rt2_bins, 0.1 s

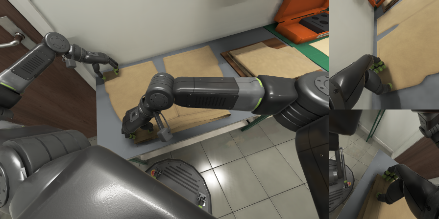R 210 215 26, 0 0 -100, -67 74 0, 50, tips 15 15 124, 21 79 125, 4 80 125, -12 80 122, -27 82 109. L 398 539 27, 0 0 -100, -86 51 0, 51, tips 15 -14 124, 21 -80 125, 4 -79 125, -12 -80 122, -28 -82 110. Base. Head 29 52. Camera 146 40 451, 39 29 -87, 47 -88 -8

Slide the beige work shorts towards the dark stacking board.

0 128 128 128 128 128 128 124 128 128 128 128 128 128 128 128 128 128 128 128 128 128 128 128 128 128 128 128 128 121 128 128 128 128 128 128 128 128 128 128 128 128 128 128 128 128 128 128 128 128
